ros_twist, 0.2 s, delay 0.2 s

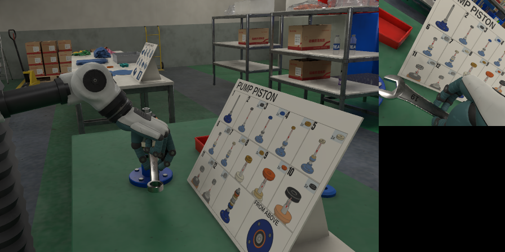R 463 -456 912, 4 4 -100, 95 -30 3, 14, tips 15 31 124, 25 60 126, 6 61 125, -10 43 56, -22 42 51. Base. Camera 265 -1150 1209, 36 89 -29, 92 -39 -4

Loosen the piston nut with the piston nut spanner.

twist: {linear: {x: -0.094, y: 0.063, z: 0.164}, angular: {x: -0.03, y: 0.00, z: -0.84}}
gripper: {position: 0.000}
thumb: {thumb_x: 0.000, thumb_y: 0.000, thumb_z: 0.000}
index: {index_x: 0.000, index_y: 0.000, index_z: 0.000}
middle: {middle_x: 0.000, middle_y: 0.000, middle_z: 0.000}
ring: {ring_x: 0.000, ring_y: 0.000, ring_z: 0.000}
little: {little_x: 0.000, little_y: 0.000, little_z: 0.000}
cmd_vel: {linear: {x: 0.000, y: 0.000}, angular: {z: 0.00}}
